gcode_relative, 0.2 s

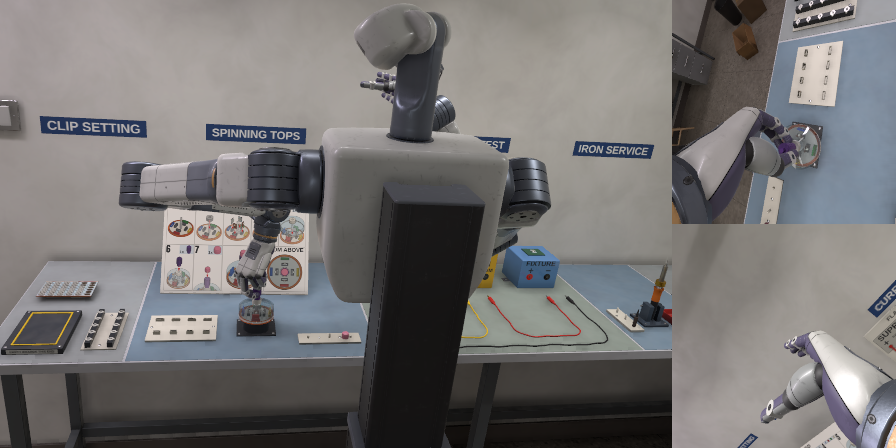R 569 -32 1430, 50 86 12, 86 -51 8, 96, tips 15 -12 123, 21 106 124, 4 106 125, -13 107 122, -28 104 102. L 421 244 916, 24 -26 -94, 65 -67 35, 11, tips 23 -35 124, 23 -62 125, 4 -62 124, -10 -41 57, -22 -41 52. Base. Camera -884 260 1594, 92 -14 -35, -13 -99 8

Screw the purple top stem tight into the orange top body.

T2 G91 G1 X-0.4 Y-0.2 Z1.0 A0.0 B0.0 C-0.7 S0.5
T2 M100 (thumb) -1.9 0.8 0.0
T2 M100 (ring) 0.1 -1.0 -0.9
T2 M100 (little) -0.5 -1.2 -1.0
